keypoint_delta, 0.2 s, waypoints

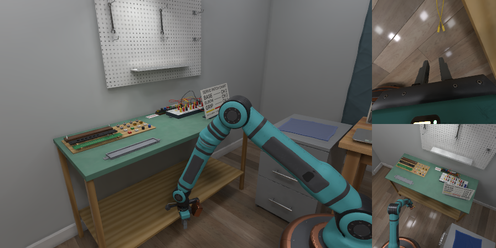R -29 963 964, 4 100 1, -28 0 96, 25. Base. Camera 1252, -1 34 94, 100 2 0

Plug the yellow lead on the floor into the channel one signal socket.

R480572503497500500499499501
